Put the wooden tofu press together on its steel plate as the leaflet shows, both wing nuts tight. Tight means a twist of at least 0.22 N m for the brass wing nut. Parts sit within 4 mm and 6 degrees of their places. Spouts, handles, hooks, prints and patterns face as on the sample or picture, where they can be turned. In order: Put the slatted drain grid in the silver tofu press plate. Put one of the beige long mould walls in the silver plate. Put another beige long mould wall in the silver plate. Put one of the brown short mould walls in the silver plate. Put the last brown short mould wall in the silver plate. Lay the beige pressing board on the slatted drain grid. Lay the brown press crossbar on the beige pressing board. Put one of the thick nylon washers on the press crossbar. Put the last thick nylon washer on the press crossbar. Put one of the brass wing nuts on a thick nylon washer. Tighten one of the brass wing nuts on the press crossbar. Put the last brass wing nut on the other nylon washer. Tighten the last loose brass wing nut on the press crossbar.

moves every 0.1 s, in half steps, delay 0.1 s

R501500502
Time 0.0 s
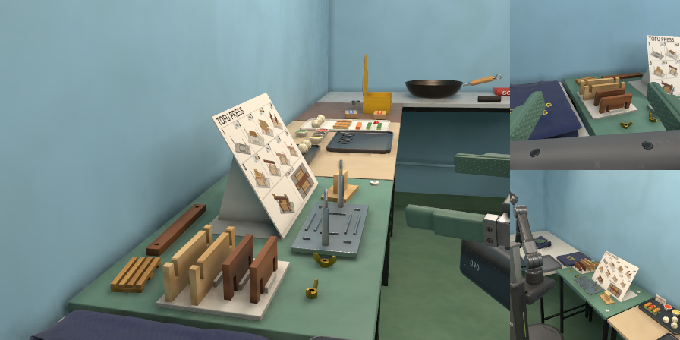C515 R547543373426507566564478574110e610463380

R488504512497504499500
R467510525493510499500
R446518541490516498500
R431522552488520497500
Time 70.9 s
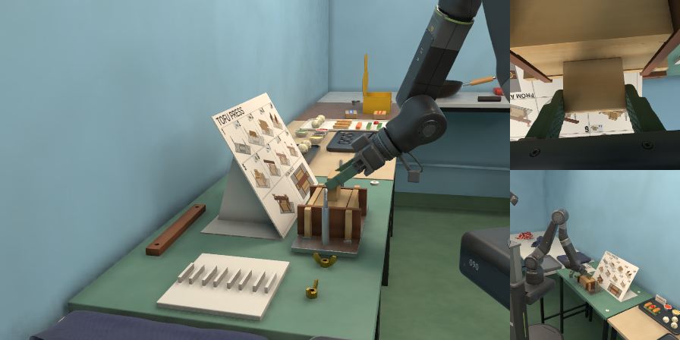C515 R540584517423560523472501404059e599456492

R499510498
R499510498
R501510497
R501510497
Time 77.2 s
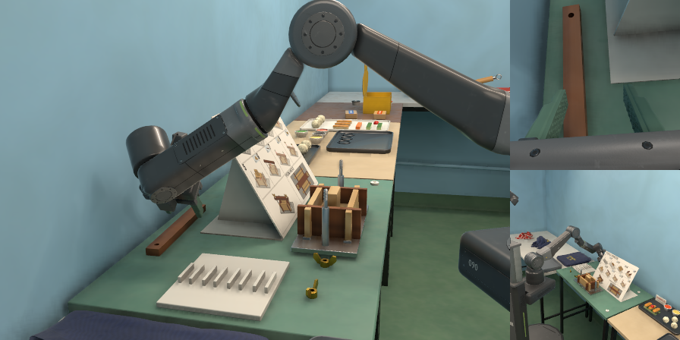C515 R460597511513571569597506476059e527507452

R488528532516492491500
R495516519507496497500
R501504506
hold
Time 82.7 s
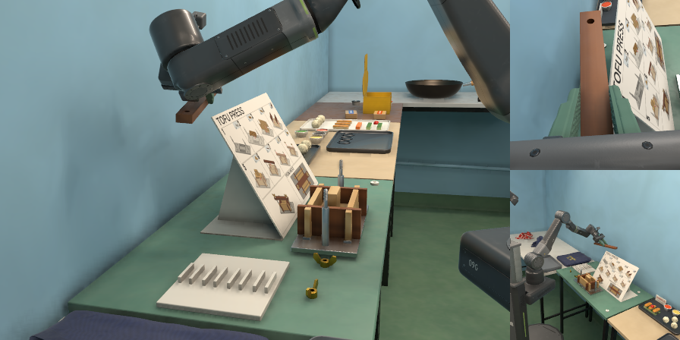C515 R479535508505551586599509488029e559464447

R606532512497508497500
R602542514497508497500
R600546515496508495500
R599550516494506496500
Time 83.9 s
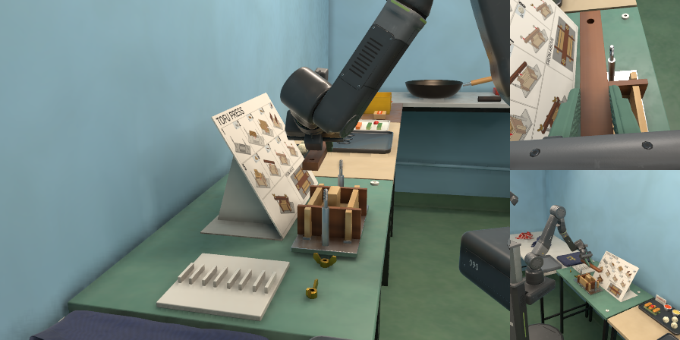C515 R537566517520559578597501474029e572456455

R527540501
R513522501
R504506500
hold
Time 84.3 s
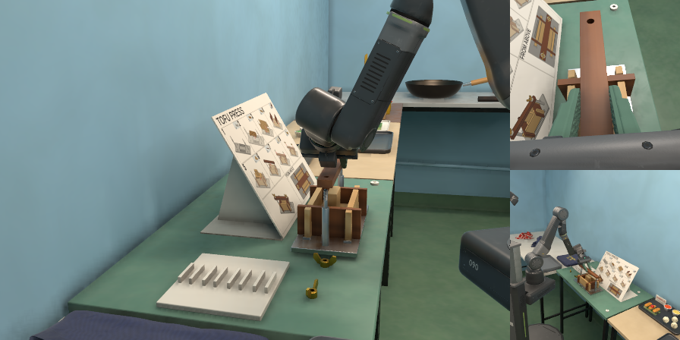C515 R543574518522560577596500473029e569458458

hold
R501500497
R501502497
R504506498
R504508498
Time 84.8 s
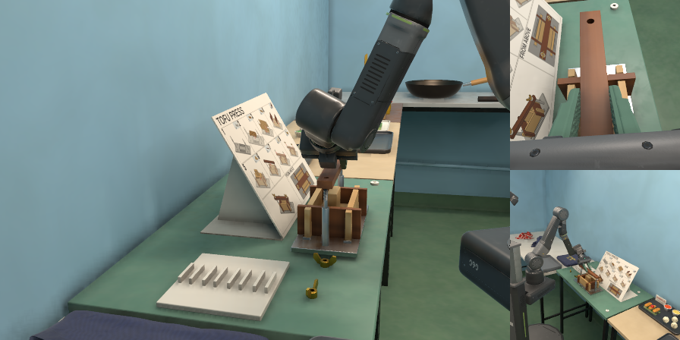C515 R543575518522560577596500473029e568459458

R502510499
R502510499
R502510499
R502510499
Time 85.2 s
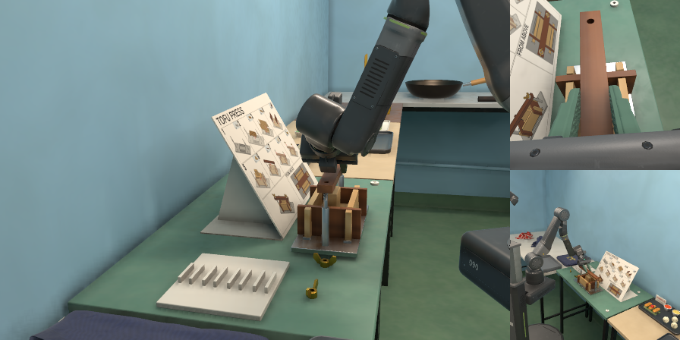C515 R543577518522560577596500473029e566460458

R502510499
R502510499
R504510498
R503510497
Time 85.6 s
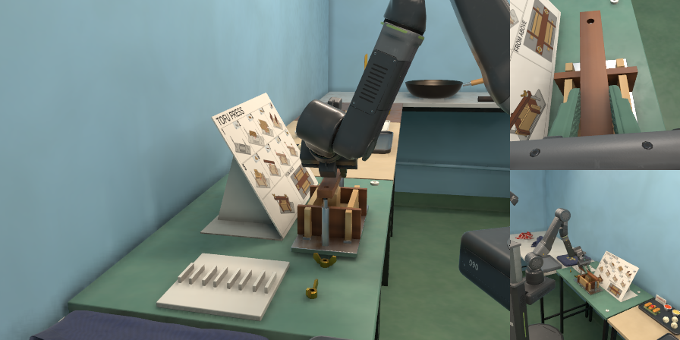C515 R543579518522560577596500473029e564462459

R501508497
R502508499
R502510499
R502510499
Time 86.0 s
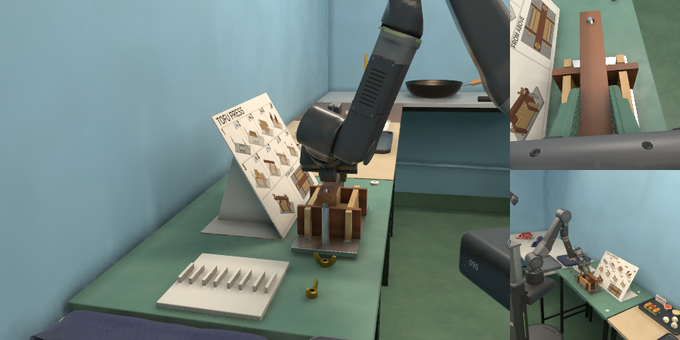C515 R543582518522560577596500473029e562463460

R502510499500500500500
R502510499
R502510499
R504510498
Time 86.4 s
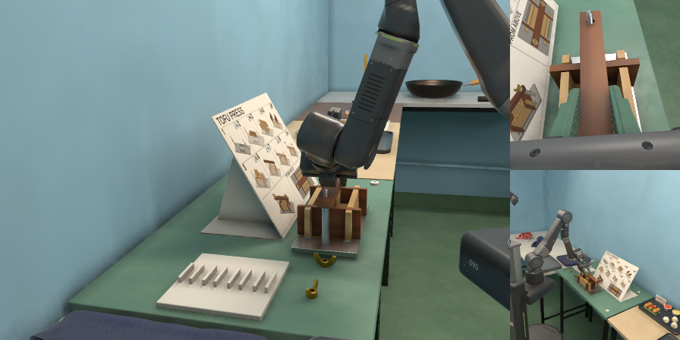C515 R543584518522560577596500473029e560465461

R504506498
hold
hold
R502498499
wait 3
R502498499500500500513
hold
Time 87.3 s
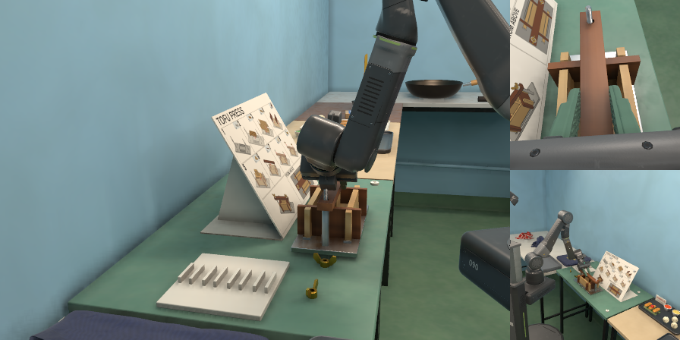C515 R543586518522560577596500472029e559466461

hold
hold
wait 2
R498482486
R495462474
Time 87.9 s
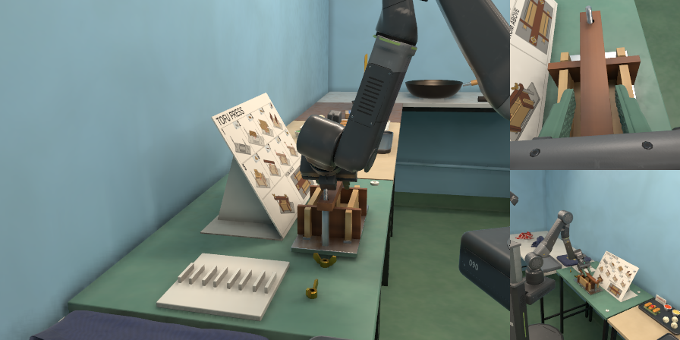C515 R543586518522560577596500472042e559466461

R497442479
R501432493
R502434499
R502448499
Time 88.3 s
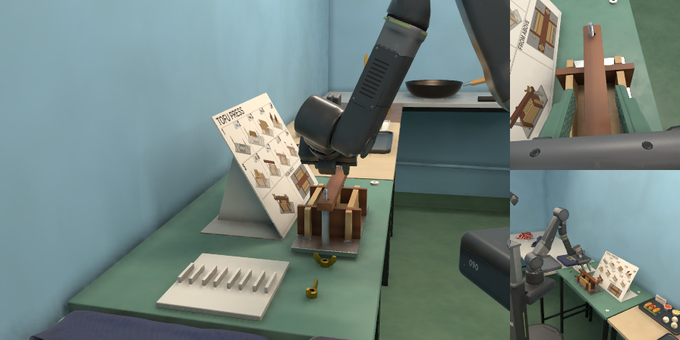C515 R542575515522560577596500473042e568459456

R503470501
hold
R500498500
hold
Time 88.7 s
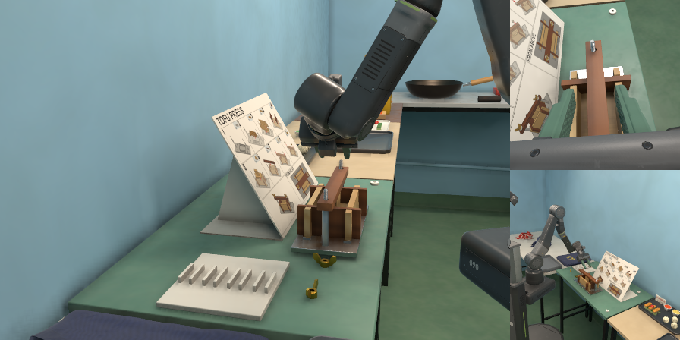C515 R542568515522560577596500473042e574455454

hold
B497494500
B492484500
B486473500
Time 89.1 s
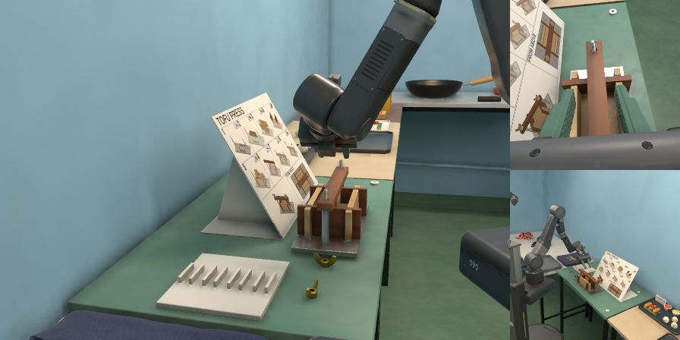C515 R542567515522560577596500473042e574455455

R504500505498500501500 B481463500
B477455500
B473449500
B471445500
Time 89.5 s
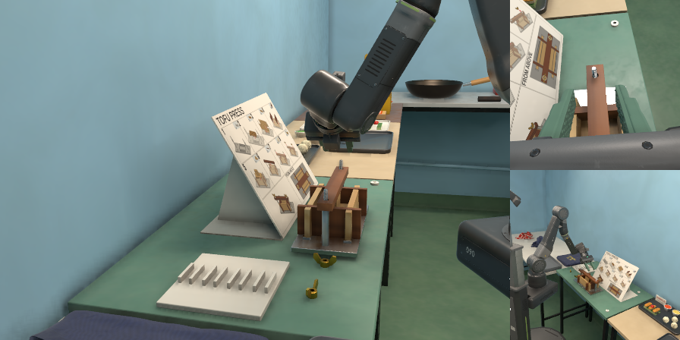C515 R547567531522560577596500473042e579455471

B471442500
B471443500
B472446500
B475451500
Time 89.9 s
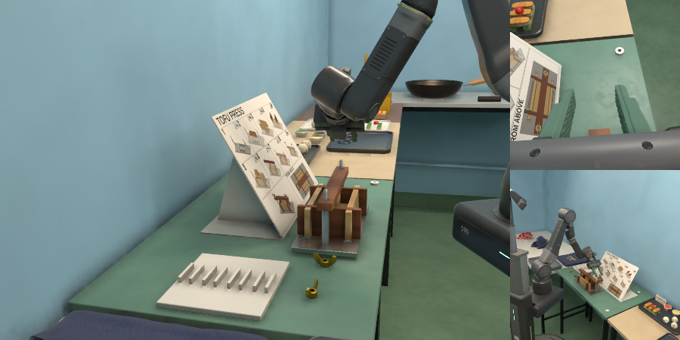C515 R554568559522560577596500473042e586455497

B478458501
B483467501
B488476500
B494487499
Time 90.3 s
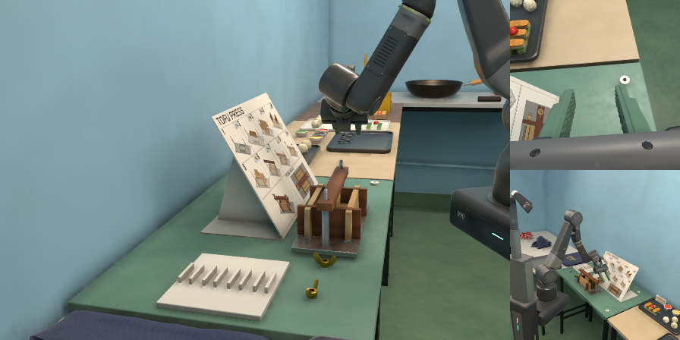C515 R560568579522560577596500473042e592455517

hold
hold
hold
hold
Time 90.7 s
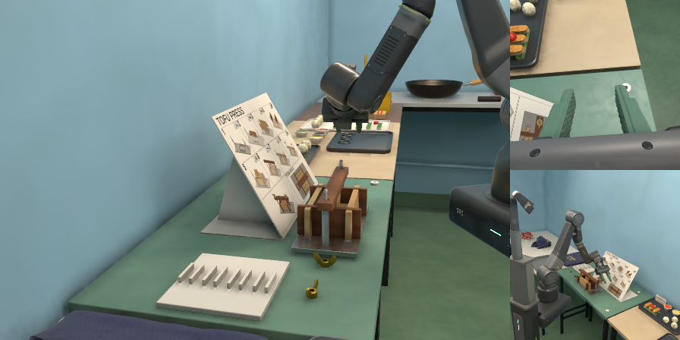C515 R561567582522560577596500473042e593455521

hold
hold
hold
R516520506
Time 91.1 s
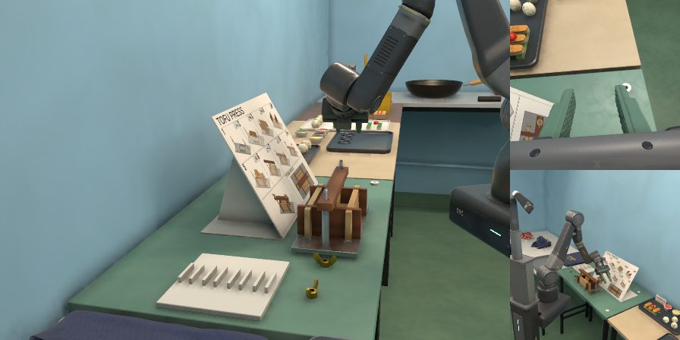C515 R561568582522560577596500473042e593455521

R530542513500502500500
R540560522500504500500
R546570526
R551578528500504500500
